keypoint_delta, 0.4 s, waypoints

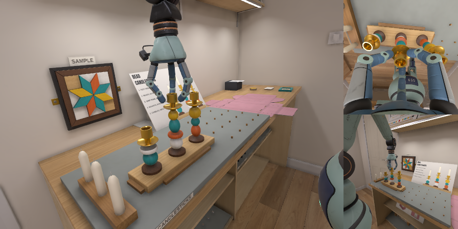R -8 95 452, 0 100 -1, 93 0 37, 37, tips 0 -27 146, 24 10 146, -21 17 146. Base. Camera 1109, -3 31 95, 100 9 0

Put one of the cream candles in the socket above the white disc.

R497478497505500503497500499t500502500i497502501m499496501 B500500500
